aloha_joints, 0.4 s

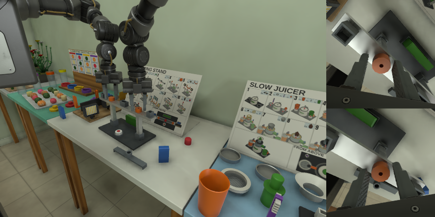R joints 104 -3 -129 104 -48 5 -43, 448 -37 165, 0 0 -100, 84 -55 0, 39. L joints 94 20 -115 120 -67 -9 50, 414 151 165, 0 0 -100, 68 -73 0, 39. Torso joints 846. Base. Camera 109 -587 448, 60 69 -41, 76 -64 2
[1.635, 0.354, -2.006, 2.093, -1.177, -0.149, 0.872, 0.35, 1.811, -0.053, -2.257, 1.813, -0.846, 0.079, -0.754, 0.35, 0.846, 0.000, 0.000, 0.000]

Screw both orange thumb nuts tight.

[1.600, 0.364, -1.953, 2.088, -1.233, -0.158, 1.822, 0.35, 1.810, -0.052, -2.258, 1.814, -0.843, 0.075, -1.706, 0.35, 0.846, 0.000, 0.000, 0.000]
